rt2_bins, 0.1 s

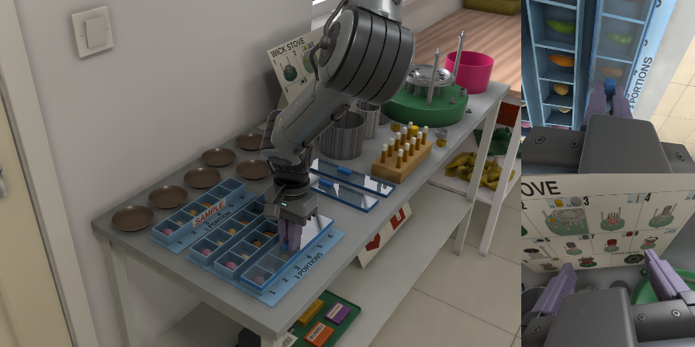R 349 -276 254, 48 -7 -87, 8 -99 12, 94. L 104 370 44, 0 0 -100, -100 1 0, 12. Base. Camera -356 1075 739, 51 -67 -53, -80 -60 0

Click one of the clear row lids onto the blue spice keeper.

0 128 128 128 128 128 128 0 128 128 131 128 128 128 197 128 128 128
